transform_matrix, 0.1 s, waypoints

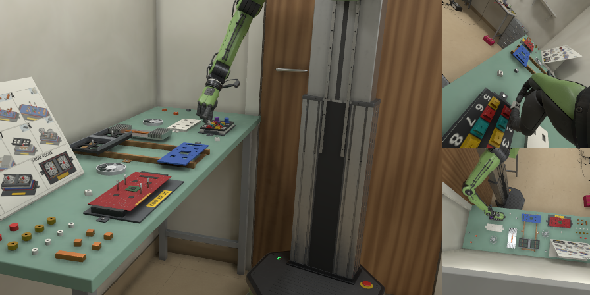R 104 -452 38, 6 -14 -99, 97 23 3, 6, tips 18 31 106, 19 60 108, 6 44 66, -10 42 58. Base. Camera 1590 468 454, -83 -48 -28, -50 86 3
matrix: -0.222 0.973 0.064 0.104 0.963 0.229 -0.141 -0.452 -0.152 0.031 -0.988 0.038; gripper: 0.006; thumb: 0.018 0.031 0.106; index: 0.019 0.060 0.108; middle: 0.006 0.044 0.066; ring: -0.010 0.042 0.058
base: 0.000 0.000 0.000

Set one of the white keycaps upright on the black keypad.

matrix: -0.221 0.973 0.064 0.095 0.963 0.228 -0.142 -0.450 -0.153 0.030 -0.988 0.031; gripper: 0.003; thumb: 0.017 0.032 0.106; index: 0.019 0.057 0.106
